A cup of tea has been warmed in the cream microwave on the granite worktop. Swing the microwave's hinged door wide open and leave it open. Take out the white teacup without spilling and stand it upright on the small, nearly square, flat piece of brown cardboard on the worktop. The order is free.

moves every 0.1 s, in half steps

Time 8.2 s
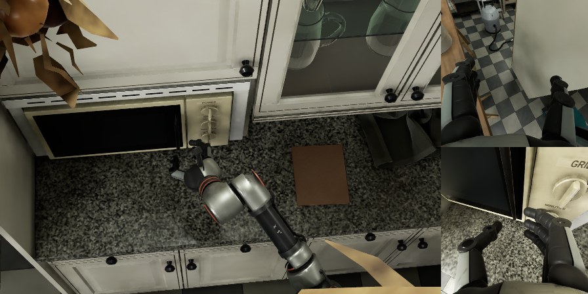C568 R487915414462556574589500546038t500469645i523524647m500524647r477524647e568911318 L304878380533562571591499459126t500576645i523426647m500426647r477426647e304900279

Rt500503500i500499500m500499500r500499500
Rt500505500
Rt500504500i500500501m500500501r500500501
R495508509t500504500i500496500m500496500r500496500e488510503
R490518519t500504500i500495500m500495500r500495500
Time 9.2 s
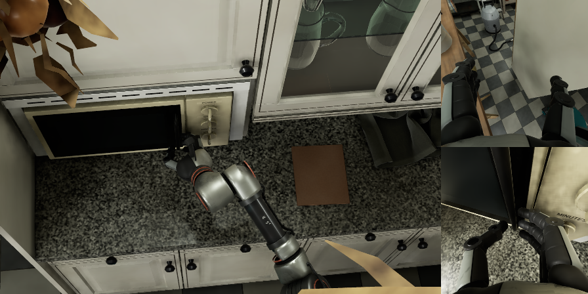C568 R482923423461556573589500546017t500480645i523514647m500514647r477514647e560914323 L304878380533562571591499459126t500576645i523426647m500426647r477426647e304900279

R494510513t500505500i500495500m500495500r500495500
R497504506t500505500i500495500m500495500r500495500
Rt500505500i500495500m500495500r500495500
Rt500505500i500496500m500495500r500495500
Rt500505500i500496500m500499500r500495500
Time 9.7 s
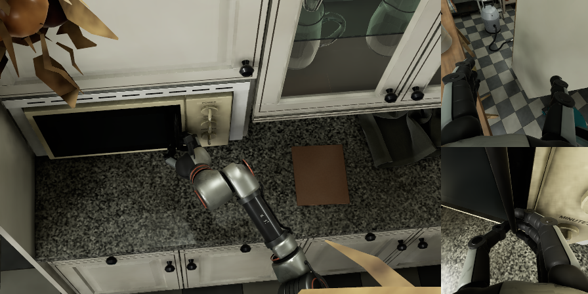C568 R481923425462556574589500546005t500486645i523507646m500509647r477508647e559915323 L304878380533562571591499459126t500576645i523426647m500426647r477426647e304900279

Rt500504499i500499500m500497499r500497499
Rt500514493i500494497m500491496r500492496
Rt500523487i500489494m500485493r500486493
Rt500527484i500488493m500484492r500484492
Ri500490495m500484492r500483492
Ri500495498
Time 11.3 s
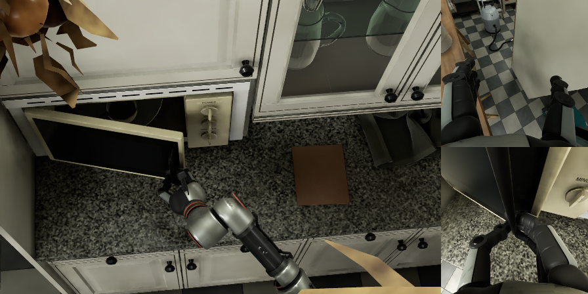C568 R478924398462556574589499546000t500489644i523494641m500506647r477506645e564919312 L304878380533562571591499459126t500576645i523426647m500426647r477426647e304900279

R474500402t500499500i500501500m500501500r500500501
R471500409i500501500m500501500r500502501
R468500417t500500499i500502500m500502500r500503500
R472500435t500500499i500503500m500503500r500504500
R480500456t500498499i500506501m500506500r500506500
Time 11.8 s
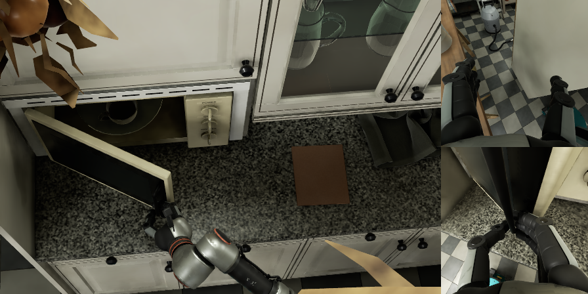C568 R469923378462556574589500546008t500484645i523497642m500509647r477509646e562925303 L304878380533562571591499459126t500576645i523426647m500426647r477426647e304900279

R489502475t500491499i500517503m500512500r500512501
R497502490t500484498i500527503m500517500r500516500
Rt500483499i500529503m500516500r500515500
Rt500491500i500526502m500510500r500510500
Rt500498501i500512502
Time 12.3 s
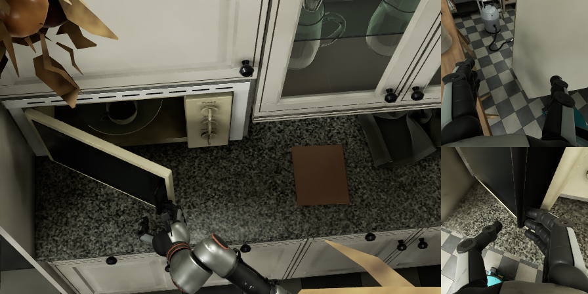C568 R469923376462556574589500546041t500468644i523529646m500527647r477526646e561926302 L304878380533562571591499459126t500576645i523426647m500426647r477426647e304900279

Ri500502501
hold
R501500496
R506500481500498500500
R516500466500494500500
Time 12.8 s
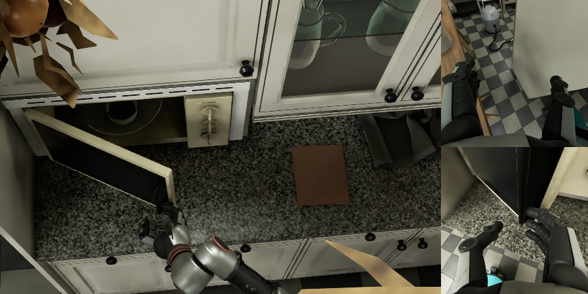C568 R469923374461556573588500547040t500470645i523528646m500527647r477527646e563925301 L304878380533562571591499459126t500576645i523426647m500426647r477426647e304900279

R539500459500490500500
R564500466500486500500e595436452
R582502498500482500500e614398460
R587502534500478500500e609374483
R571500570500478500500e572396509
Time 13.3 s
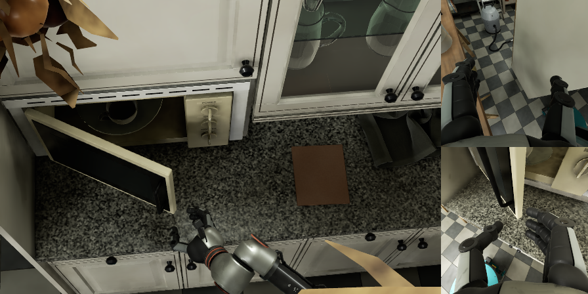C568 R489924372450556566579500561040t500470645i523528646m500527647r477527646e588904292 L304877380533562572591499459126t500576645i523426647m500426647r477426647e304900279

R550498595500482500500
R535500605500484500500
R525500608500484502500
R513498607500486502500
R492500600500486500500
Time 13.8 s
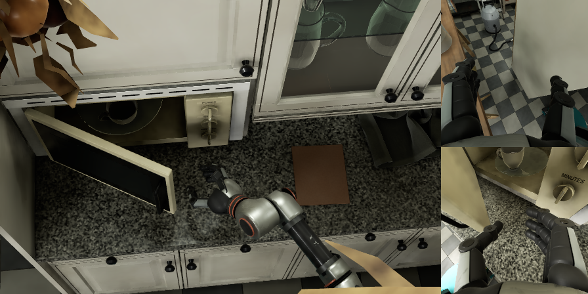C568 R495923401440556557569500572040t500470645i523528646m500527647r477527646e588896305 L304877380533562571591499459126t500576645i523426647m500426647r477426647e304900279

R458500582500488500500
R429500563502492500500
R414500539502494500500
R417500514500494500500
R435500478500494498500
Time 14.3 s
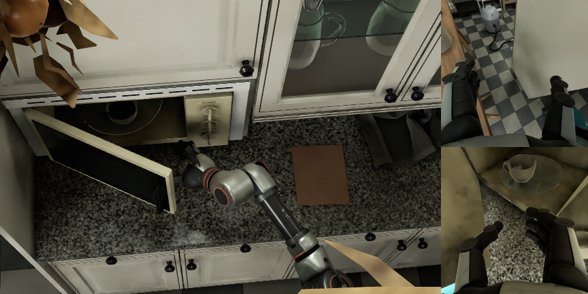C568 R476924413435556552563501578040t500470645i523528646m500527647r477527646e571905322 L304878380533562571591499459126t500576645i523426647m500426647r477426647e304900279

R449500444500494498500
R448498422500494500500
R445500414500494502500e496520482
R439502413500492500500e488526483
R435500415500490500500
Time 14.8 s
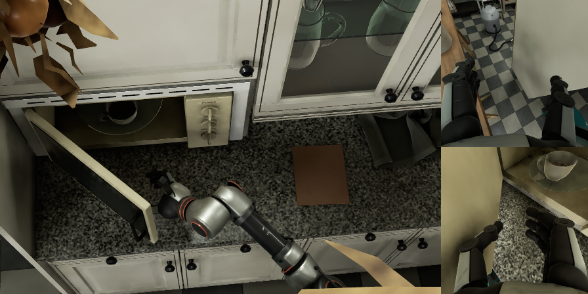C568 R461924391432556548558500582040t500470645i523528646m500527647r477527646e569909320 L304877380533562571591499459126t500576645i523426647m500426647r477426647e304900279

R432500420500490500500
R426500422500492500500
R419498427500492500500
R415498434500490500500
R412500440498490500500
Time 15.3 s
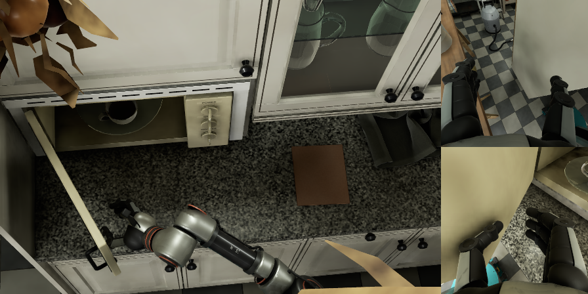C568 R441923372429556543552500586039t500470645i523528646m500527647r477527646e557918321 L304878380533562571591499459126t500576645i523426647m500426647r477426647e304900279

R409500445498492500500
R405500449500492500500
R404500453500490500500
R407500461500490500500e411522515
R414500470500492500500e417518510
